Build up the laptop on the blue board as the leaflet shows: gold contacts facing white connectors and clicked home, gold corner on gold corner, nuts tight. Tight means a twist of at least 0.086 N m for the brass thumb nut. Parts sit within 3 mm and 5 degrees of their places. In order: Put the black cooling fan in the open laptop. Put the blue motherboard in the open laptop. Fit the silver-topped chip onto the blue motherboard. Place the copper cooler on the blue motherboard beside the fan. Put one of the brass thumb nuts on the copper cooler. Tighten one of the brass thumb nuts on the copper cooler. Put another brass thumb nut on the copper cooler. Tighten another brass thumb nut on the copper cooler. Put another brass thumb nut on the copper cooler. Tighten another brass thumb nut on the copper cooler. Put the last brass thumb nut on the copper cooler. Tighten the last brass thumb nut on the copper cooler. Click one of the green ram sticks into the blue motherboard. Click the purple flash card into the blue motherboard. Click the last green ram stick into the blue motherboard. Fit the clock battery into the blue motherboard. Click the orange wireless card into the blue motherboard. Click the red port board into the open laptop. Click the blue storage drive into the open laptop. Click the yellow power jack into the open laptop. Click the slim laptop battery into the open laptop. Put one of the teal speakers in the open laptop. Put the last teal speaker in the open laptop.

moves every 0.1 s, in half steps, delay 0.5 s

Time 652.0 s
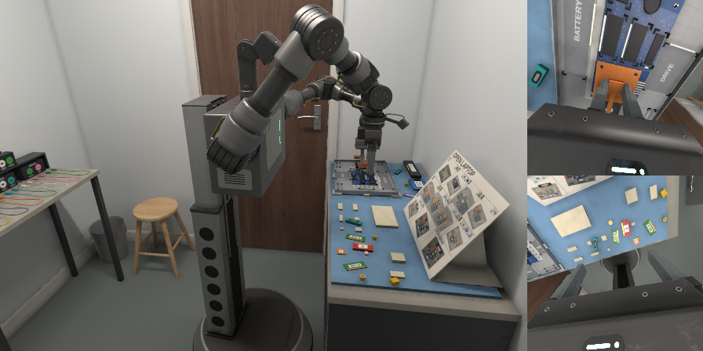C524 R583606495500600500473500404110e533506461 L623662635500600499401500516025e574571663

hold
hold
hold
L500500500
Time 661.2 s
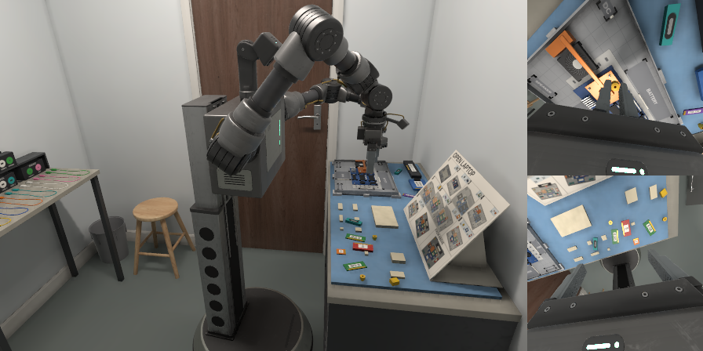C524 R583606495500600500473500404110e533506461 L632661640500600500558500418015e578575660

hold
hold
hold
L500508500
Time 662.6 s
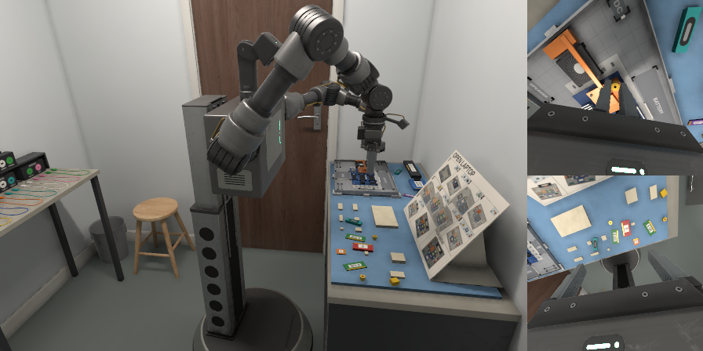C524 R583606495500600500473500404110e533506461 L631667641500600500559500420015e578577660

L498502500500546500504e500490500
L498502500500590500500
L500502500500616500500
L500502500500616500500
L500502498500618500500e503486495
L500502498500618500500
L500502498500620500500
L500502498500618500500
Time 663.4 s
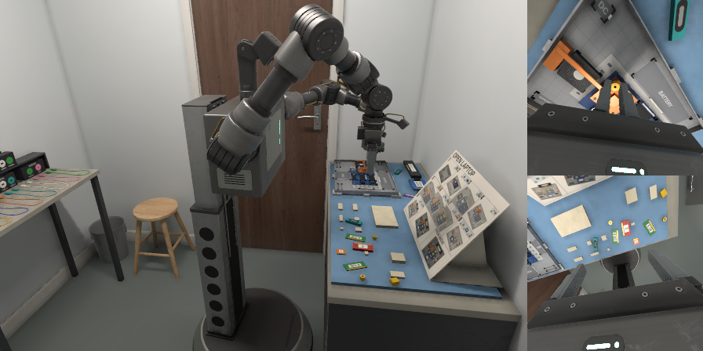C524 R582606495500600500473500404110e533506461 L631667641500600500525500403015e578576660

L500502498500618500500
L500502498500612500500
L498502499500588500500
L498502499500562500500
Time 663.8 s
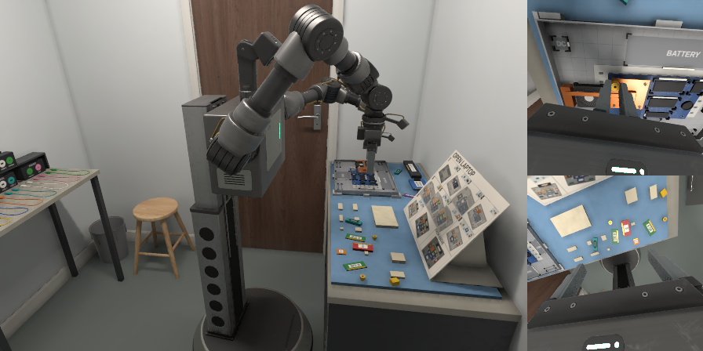C524 R582606495500600500473500404110e533506461 L631667641500600500447500415015e578573659

L498502499500544500500e499506502
L498502499500540500500
L498502499500540500500
L498502499500544500500
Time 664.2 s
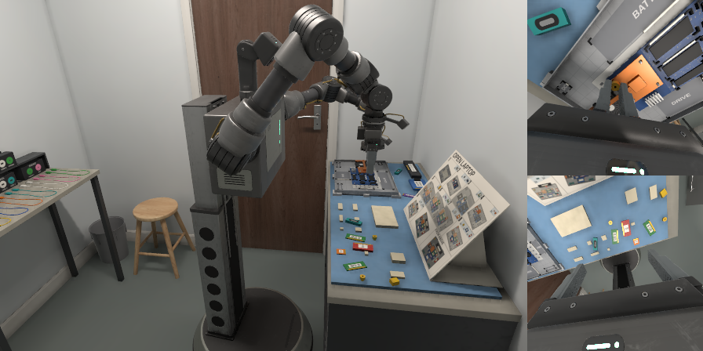C524 R582606495500600500473500404110e533506461 L631667641500600500403500476015e578572659

L498502499500568500500
L498502499500596500500e499504502
L498502499500614500500
L498502499500618500500
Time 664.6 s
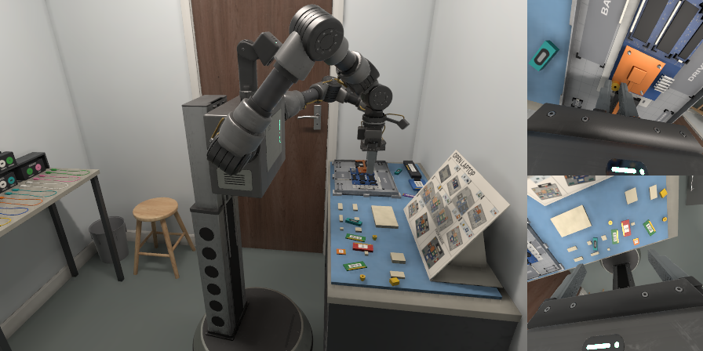C524 R583606495500600500473500404110e533506461 L631667641500600500400500504015e578572659

L498502499500618500500e499506502
L498502499500618502500
L498502499500620502500
L498502499500618502500e499502502
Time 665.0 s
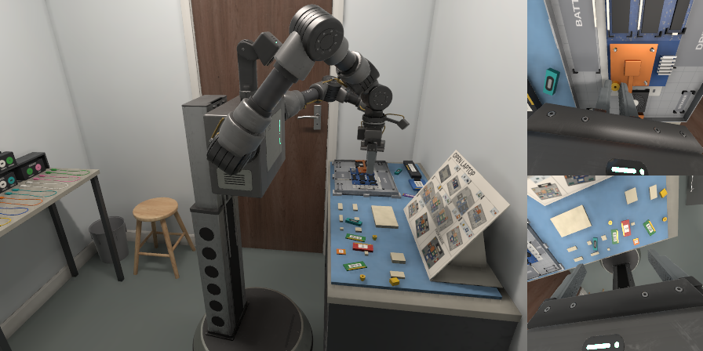C524 R583606495500600500473500404110e533506461 L631667641500600500417500556015e578572659

L498502499500618500500
L498502499500618500500
L498502499500620500500e500500500
L498502499500618502500
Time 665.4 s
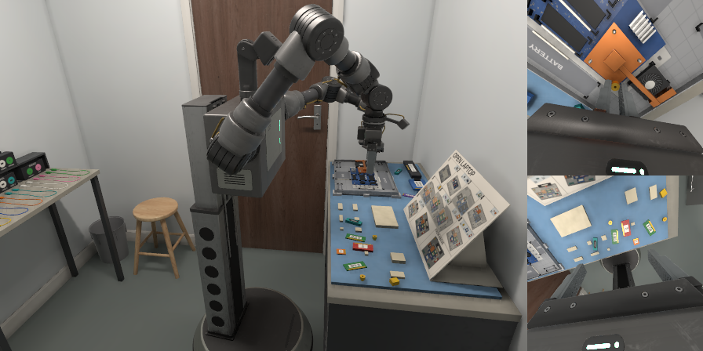C524 R583606495500600500473500404110e533506461 L631667641501600500474500596015e578573659

L498502500500618502500
L498502500500614500500e500502500
L498502500500588500500
L498502500500560500500
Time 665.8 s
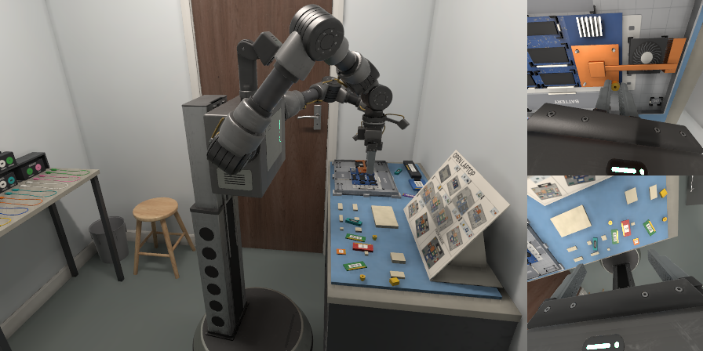C524 R583606495500600500473500404110e533506461 L631667641501600500560500580015e578572659

L498502500500544500500
L498502500500540500500
L498502500500538500500
L498502500500536500500
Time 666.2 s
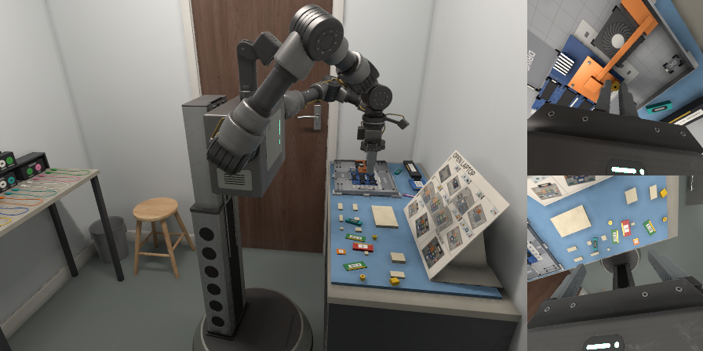C524 R583606495500600500473500404110e533506461 L631667641500600500599500514015e578572659

L498502500500524500500
hold
hold
hold
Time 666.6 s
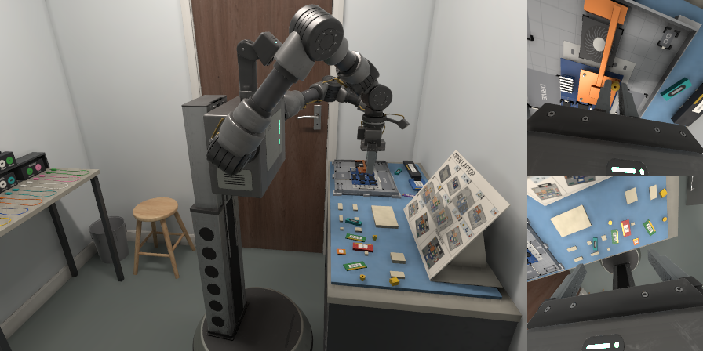C524 R583606495500600500473500404110e533506461 L631667641500600500598500483015e578572659

L500500500500500500500
hold
hold
hold
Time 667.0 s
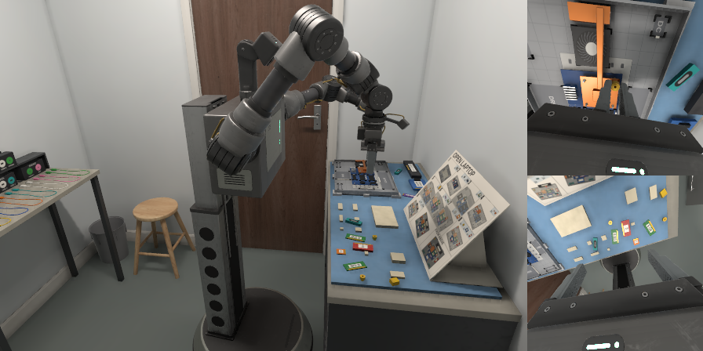C524 R583606495500600500473500404110e533506461 L631667641500600500595500469015e578572659

L498502500500452500510
L498502500500406500507
L498502500500380500500
L500498500500382500500
L500496498500380500500
L500496498500380500500
L500498500500380500500e499506502
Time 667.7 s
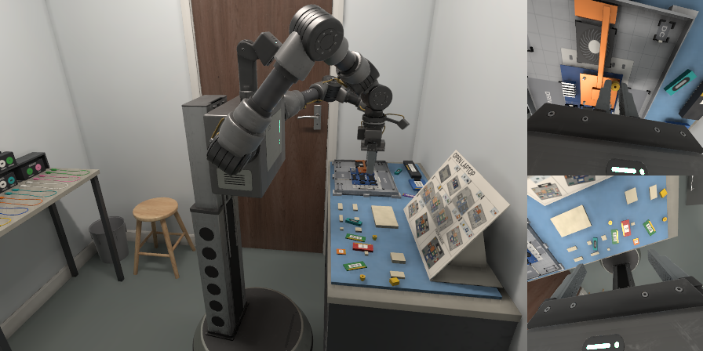C524 R583606495500600500473500404110e533506461 L631667641500600500600500498025e578573659

L500500500500380500500
L500500500500380500500
L500500500500380500500
L500498500500382500500
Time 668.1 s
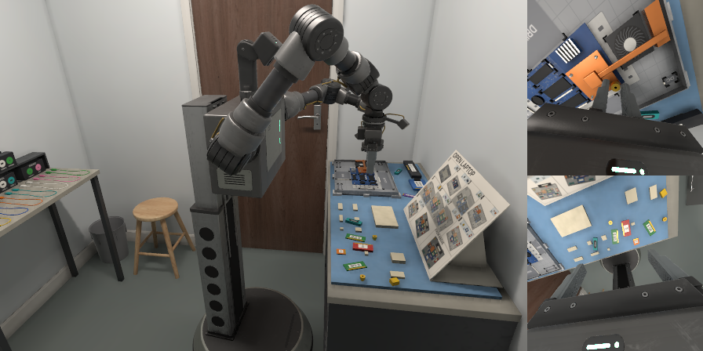C524 R583606495500600500473500404110e533506461 L631667641500600500570500571022e578576660

L500498498500380500500e500498498
L500500498500380500500
L500500498500382500500e500498500
L500500500500380500500e501494498
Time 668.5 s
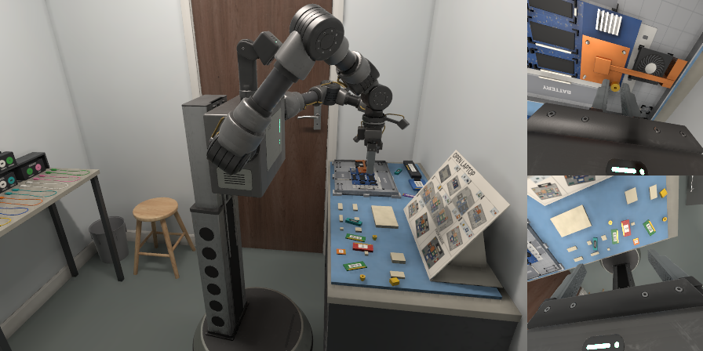C524 R583606495500600500473500404110e533506461 L631667641500600500495500600022e577578661

L500500500500380500500
L500498500500380500500
Re500500498 L498500500500380500500e500500500
L500500500500380500500
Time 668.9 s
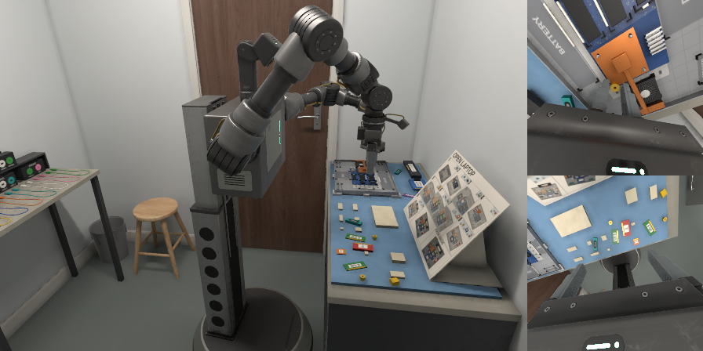C524 R583606495500600500473500404110e532506461 L631667641500600500424500565022e577578661

L500500498500380500500e501498498
L500500500500380500500
L500498500500382500500e500496500
L500500500500380500500
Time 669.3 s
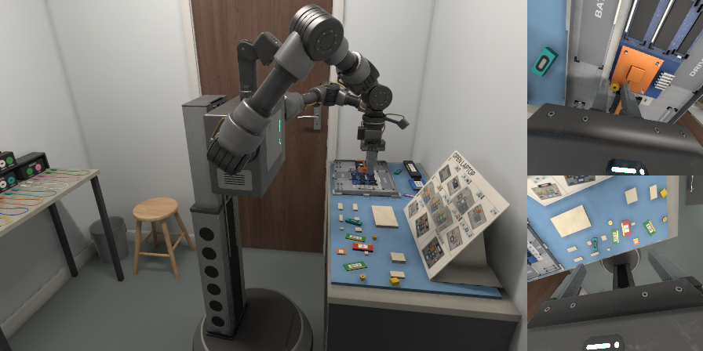C524 R583606495500600500473500404110e533506461 L631667641500600500401500488022e577578661

L500498498500380500500e500498502
L498500500500380500500e500494500
L500500500500380500500
L500500500500380500500
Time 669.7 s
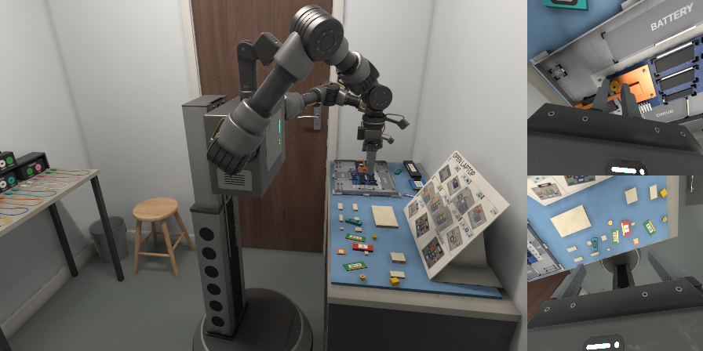C524 R583606495500600500473500404110e533506461 L631667641500600500441500419022e577578661

L500498500500388500500e499508502
L498500500500424500500
hold
hold
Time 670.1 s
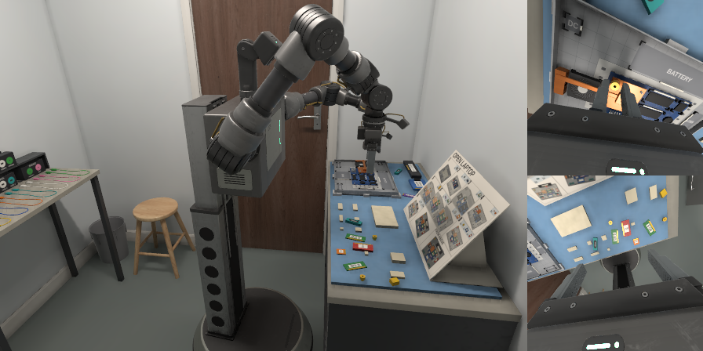C524 R583606495500600500473500404110e533506461 L631667641500600500509500400022e577577661

hold
L500500500500546500489
L500500500500592500500
L500500500498616500500e501486498
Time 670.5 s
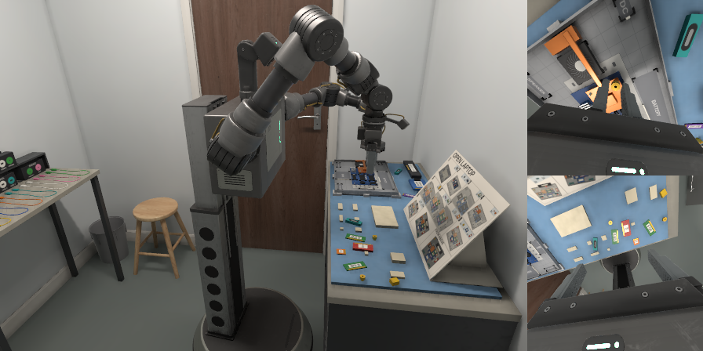C524 R583606495500600500473500404110e533506461 L631667641500600500567501425022e577579661

L500498500500618500500
L500498498500620500500
L500498498500620500495
L500498498500620500500e501486498
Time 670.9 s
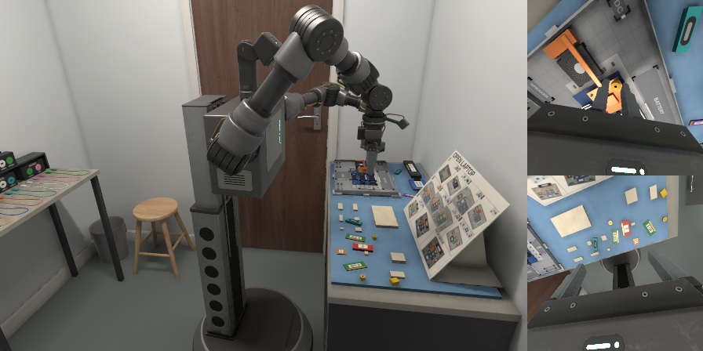C524 R583606495500600500473500404110e533506461 L631667641500600500542500409015e577578661

L500500498500620500500
L500498498500620500500
L500498498500620500500
L499500496500620500500e503486495
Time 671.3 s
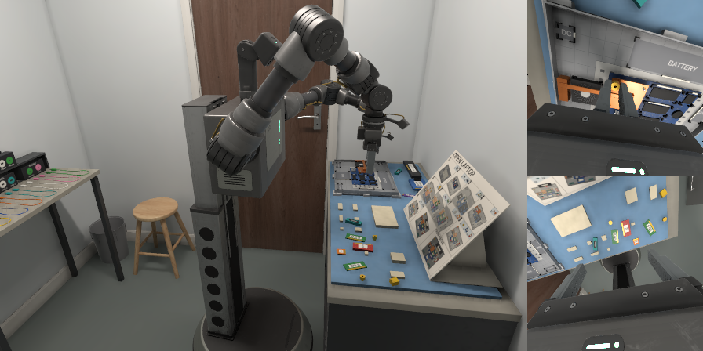C524 R583606495500600500473500404110e533506461 L631667641500600500463500407015e578576660

L499500496500614500500e501494498
L497500497500590500500
L497498497500562500500
L497498497498544500500
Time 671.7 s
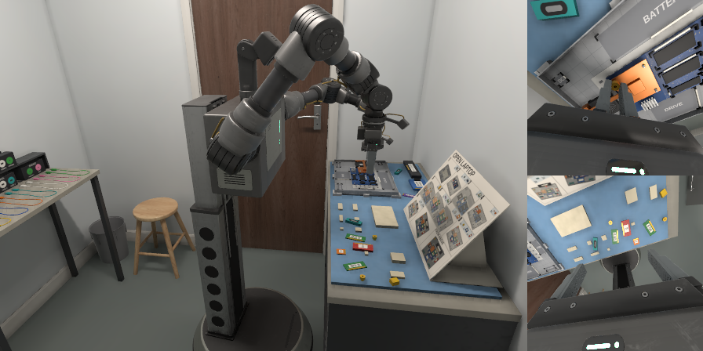C524 R583606495500600500473500404110e533506461 L631667641500600500407500464015e578574660

L497498497498540500500
L497498497500538500500
L497498497500544500500
L497498497500570502500
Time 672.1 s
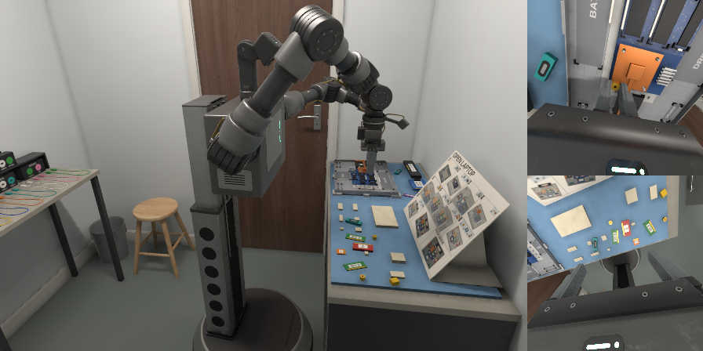C524 R583606495500600500473500404110e533506461 L631667641500600500403500526015e578573659

L497500497500598502500e503502497
L497500497500614500500
L497498497498618500500e499508502
L498498499498620500500
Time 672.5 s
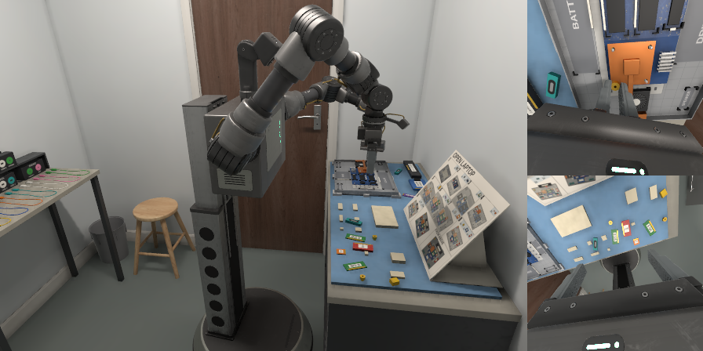C524 R583606495500600500473500404110e533506461 L631667641501600500414500552015e578572659

L500500498500620500500
L500500498500622500500e500500500
L500500498500620500500
L500498498500620500500e499504502
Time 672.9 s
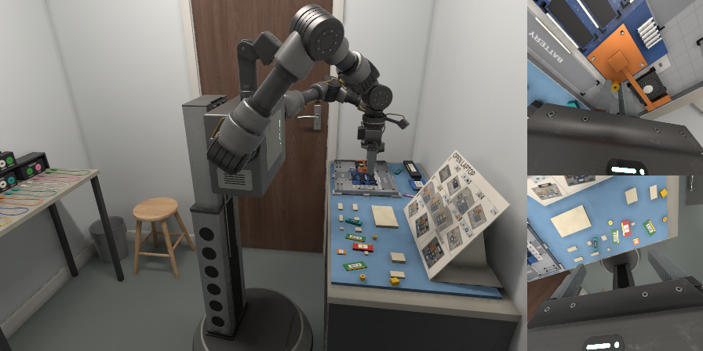C524 R583606495500600500473500404110e533506461 L631667641500600500470500595014e578572659

L500498498500620500500
L500498498500620500500
L498498499500622500500e500502500
L498498499500620500500
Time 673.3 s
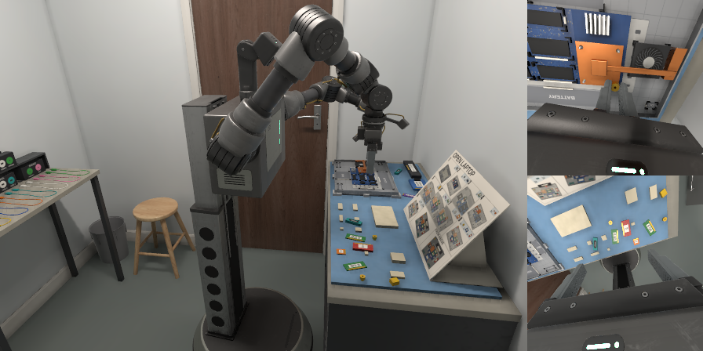C524 R582606495500600500473500404110e533506461 L631667641500600500550500587014e578573659

L497498497500612500500
L497498497500574500500
L497498497500532502500
hold
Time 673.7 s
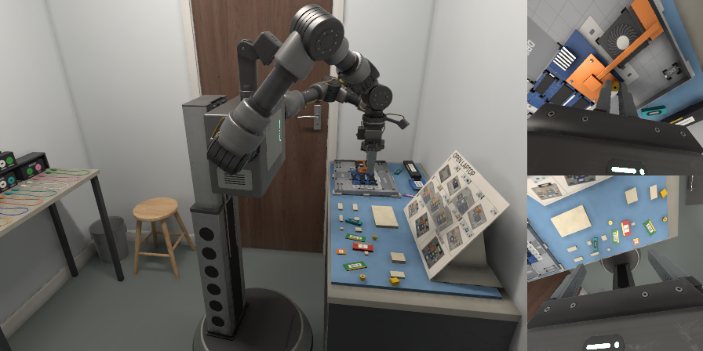C524 R583606495500600500473500404110e533506461 L631667641500600500597500523014e578572659

hold
L500498498500500500500
hold
hold
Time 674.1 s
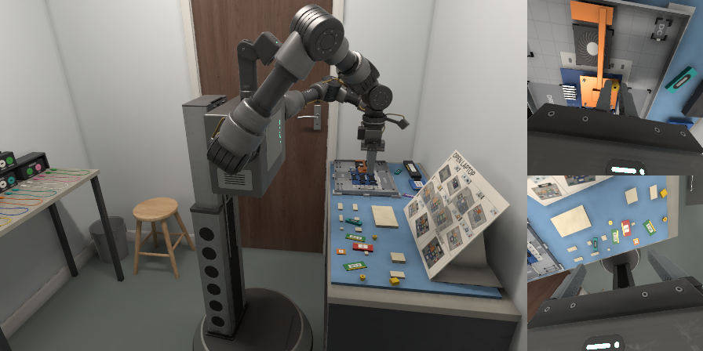C524 R583606495500600500473500404110e533506461 L631667641501600500596499471014e578572659

hold
L500500500500500500500
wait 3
L500500498500492500510
L500498498498452500508
L498498499498410500500
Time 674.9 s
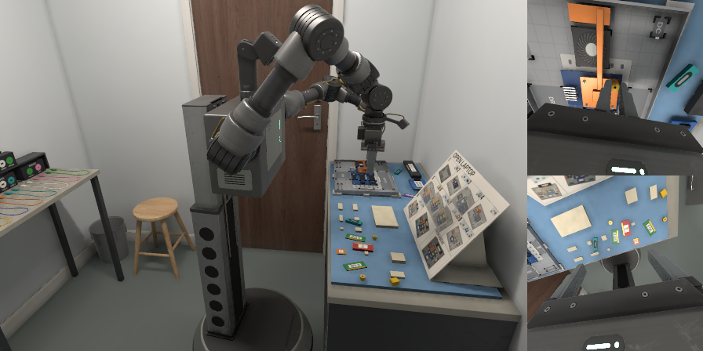C524 R583606495500600500473500404110e533506461 L631667641500600501595500469014e579572659

L498500500500386500500
L498500499500382500500
L500500498500380500500
L500500500500380500500e499506502
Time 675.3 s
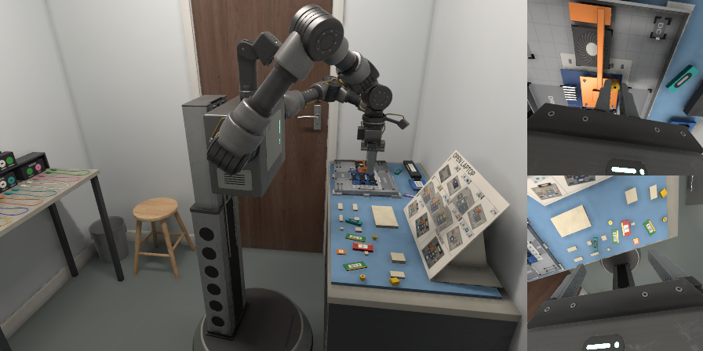C524 R583606495500600500473500404110e533506461 L631667641500600500598500479024e579572659

L500500500500378500500
L500500500500380500500
L498500500500380500500
L500500500500382500500
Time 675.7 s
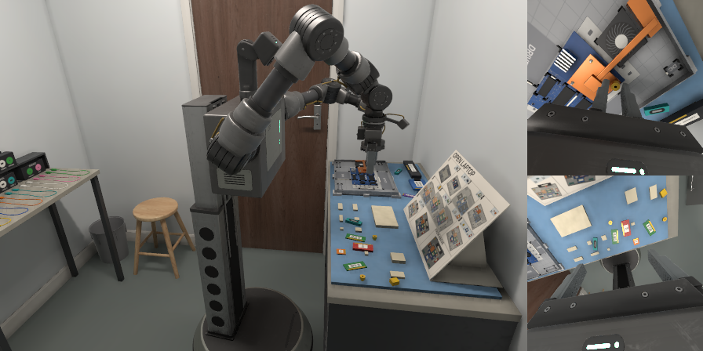C524 R583606495500600500473500404110e533506461 L631667641500600500583500555022e578575660

L500500500500382500500e500500498
L500500500500380500500
L500498498500380500500e500496498
L498500500500380500500
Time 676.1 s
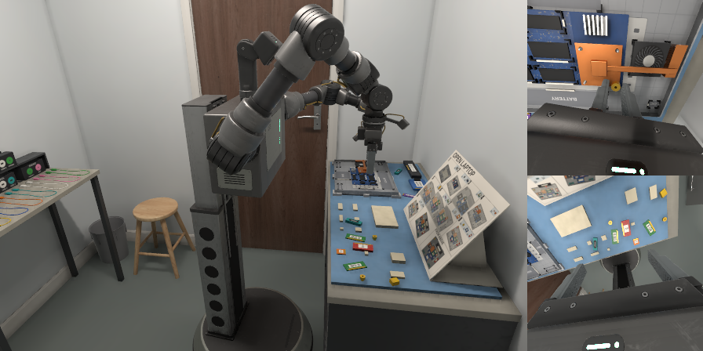C524 R583606495500600500473500404110e533506461 L631667641500600500515500599022e577577661

L500498500500380500500e500496500
L500498500500380500500
L500500498500382502500
L500500498500382502500e503498497
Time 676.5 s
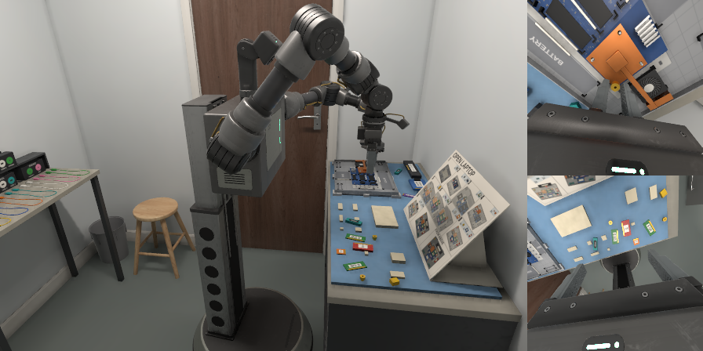C524 R583606495500600500473500404110e533506461 L631667641500600500447500585022e577577661

L500500500500380500500
L500498500500380500500
L498500500500380500500e499496502
L500498500500380500500
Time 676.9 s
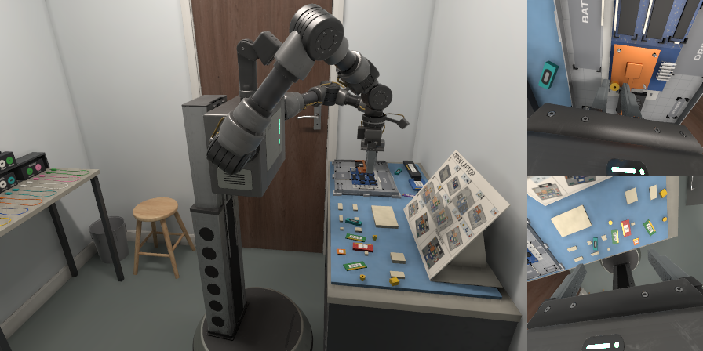C524 R582606495500600500473500404110e533506461 L631667641500600500400500509022e577578661

L500498500500382500500
L500500500500380500500e500502498
L500500500500380500500e501492498
L500500498500380500500
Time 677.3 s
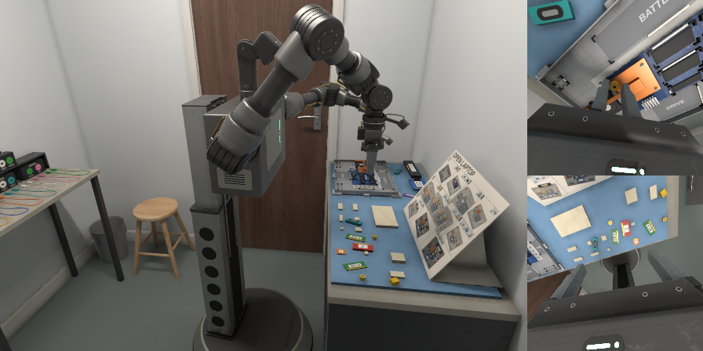C524 R582606495500600500473500404110e533506461 L631667641500600500426500433022e577578661

L500498498500380500500
L498500500500388500500
L500500500500426500500
hold
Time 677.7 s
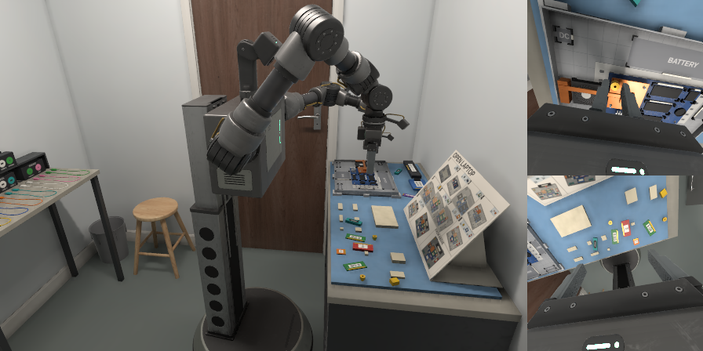C524 R583606495500600500473500404110e533506461 L631667641500600500498500400022e578577660

hold
L500498500500500500500
hold
L500500500500524500489
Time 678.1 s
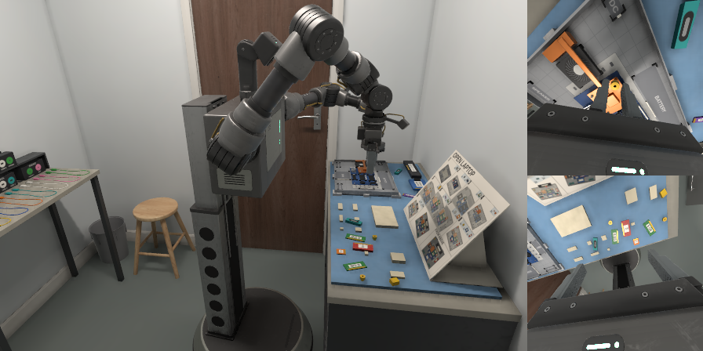C524 R583606495500600500473500404110e533506461 L631667641500600500564500424022e577579661

L500500500500568500500e500488502
L500500498500604500500
L500500498500618500500
L500500498500618500500
L500500498500620500496e501486498
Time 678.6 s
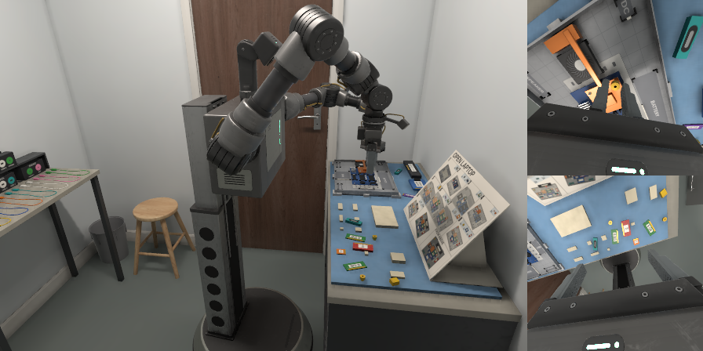C524 R583606495500600500473500404110e533506461 L631667641500600500566500425022e577579661

L500500498500620500500
L500500498500620500500
L500500498500620500500
L500500498500620500500e503486495
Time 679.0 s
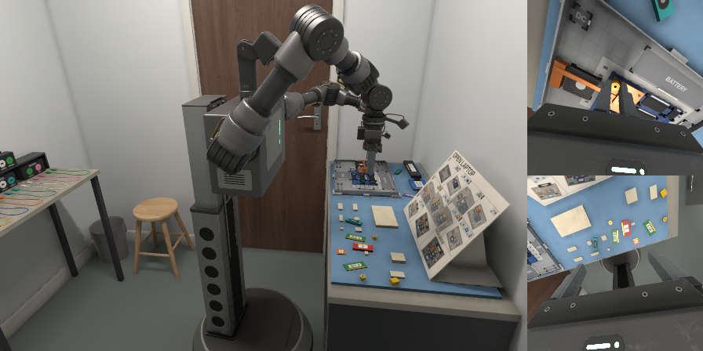C524 R583606495500600500473500404110e533506461 L631667641500600500493500400014e577577660

L499500496500620500500
L499500496500618500500
L499500496500618500500
L497500497500620500500
